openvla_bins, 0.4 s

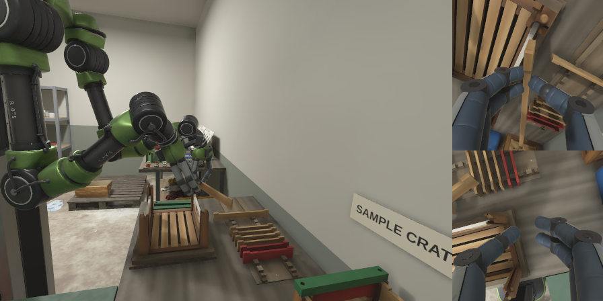R -92 101 617, 40 89 23, 9 21 -97, 18, tips 0 -18 146, 12 17 146, -12 17 146. L -105 127 933, -5 100 1, 81 3 59, 2, tips 0 9 144, 12 -10 146, -12 -10 146. Base. Camera 490, 6 -98 -18

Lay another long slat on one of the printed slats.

128 128 128 128 128 128 37 128 128 128 128 128 128 128 128 128 117 123 133 122 166 133 1 128 128 128 128 128 128 128 128 128 128 128 128
